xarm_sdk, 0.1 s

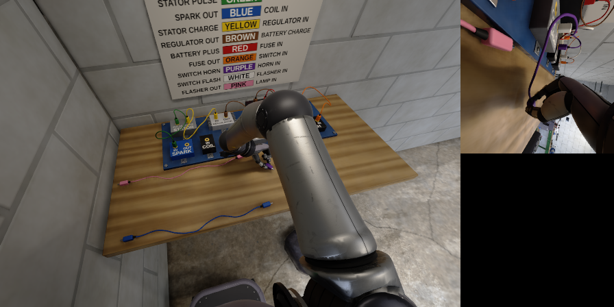R 492 -256 28, -51 -38 -77, 60 -80 0, 3, tips 13 27 104, 14 49 105, 6 37 57, -8 34 51. Base. Head -14 52. Camera 125 -20 616, 60 -15 -78, -25 -97 0
arm.set_servo_cartesian([491.7, -256.1, 28.0, -180.0, 39.6, 37.1])
arm.set_gripper_position(32)
arm.move_thumb(12.5, 27.4, 103.8)
arm.move_index(13.5, 48.9, 104.9)
arm.move_middle(5.6, 37.1, 56.7)
arm.move_ring(-8.1, 33.8, 50.7)
base.move(0.0, 0.0, 0.0)
head.move(-14.2, 51.5)

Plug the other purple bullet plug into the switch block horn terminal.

arm.set_servo_cartesian([491.8, -255.6, 47.1, -179.9, 39.7, 37.0])
arm.set_gripper_position(0)
arm.move_thumb(13.5, 38.2, 100.4)
arm.move_index(15.2, 37.8, 100.4)
arm.move_middle(5.5, 37.1, 55.2)
arm.move_ring(-8.1, 33.8, 48.7)
base.move(0.1, -0.2, 0.0)
